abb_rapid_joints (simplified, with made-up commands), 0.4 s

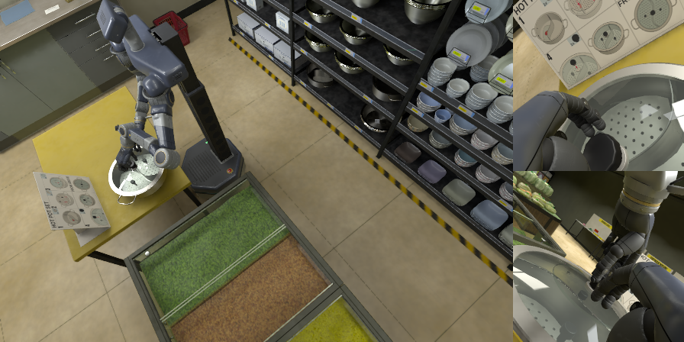R joints -85 -24 22 115 -32 -27 44, 320 93 906, 40 43 -81, 56 58 59, 52, tips 16 14 124, 24 81 125, 6 81 126, -10 40 66, -21 39 59. L joints 56 70 -107 124 27 -84 85, 415 171 931, 0 -1 -100, -98 -19 0, 56, tips 15 -11 125, 23 -82 126, 6 -82 125, -10 -41 66, -22 -39 59. Torso joints 616. Base. Camera 159 1300 2163, -18 -45 -88, -80 59 -13
T_ROB_R: MoveAbsJ [-85.2,-23.6,22.4,115.3,-32.4,-27.0,44.0], v10, fine, tool0;
T_ROB_R: g_MoveTo 52.4;
T_ROB_R: Set_thumb [15.9,13.8,123.6];
T_ROB_R: Set_index [24.1,81.2,125.5];
T_ROB_R: Set_middle [6.1,81.2,125.5];
T_ROB_R: Set_ring [-9.6,40.2,65.9];
T_ROB_R: Set_little [-21.0,38.9,59.4];
T_ROB_L: MoveAbsJ [56.2,69.9,-107.1,124.4,26.9,-83.6,85.4], v10, fine, tool0;
T_ROB_L: g_MoveTo 56.0;
T_ROB_L: Set_thumb [14.6,-11.1,124.6];
T_ROB_L: Set_index [23.5,-81.7,125.5];
T_ROB_L: Set_middle [5.8,-82.3,125.0];
T_ROB_L: Set_ring [-9.6,-40.7,65.5];
T_ROB_L: Set_little [-21.7,-39.4,59.3];
Set_torso [616.3];
Set_base [0.0,0.0,0.0];

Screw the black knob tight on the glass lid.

T_ROB_R: MoveAbsJ [-84.7,-23.5,22.0,114.5,-33.3,-26.4,44.6], v20, fine, tool0;
T_ROB_R: g_MoveTo 62.6;
T_ROB_R: Set_thumb [15.3,3.9,123.6];
T_ROB_R: Set_index [24.1,81.0,125.5];
T_ROB_R: Set_middle [6.1,81.1,125.5];
T_ROB_R: Set_ring [-9.7,40.0,65.2];
T_ROB_R: Set_little [-20.7,39.5,58.6];
T_ROB_L: MoveAbsJ [46.0,64.0,-101.7,120.7,25.5,-103.8,102.2], v150, fine, tool0;
T_ROB_L: g_MoveTo 56.2;
T_ROB_L: Set_thumb [14.7,-11.2,124.6];
T_ROB_L: Set_index [23.5,-81.7,125.6];
T_ROB_L: Set_middle [5.8,-82.6,124.9];
T_ROB_L: Set_ring [-9.6,-40.6,65.4];
T_ROB_L: Set_little [-20.7,-39.5,59.0];
